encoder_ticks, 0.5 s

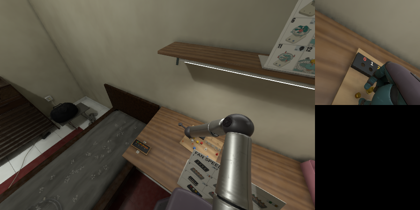R joints -10 68 23 90 72 -40 -51, 588 200 47, 0 0 -100, 96 -27 0, 10, tips 15 29 124, 15 65 126, 7 44 74, -10 40 66, -22 40 59. Torso joints 805. Base. Camera 13 198 895, 62 38 -69, 52 -85 0
1930,2817,2310,3075,2868,1592,1464,10,15,29,124,15,65,126,7,44,74,-10,40,66,-22,40,59,805,0,0,2048

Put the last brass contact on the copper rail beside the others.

1921,2854,2302,3049,2846,1594,1484,10,15,29,124,15,65,126,7,44,74,-10,41,65,-21,40,59,805,0,0,2048
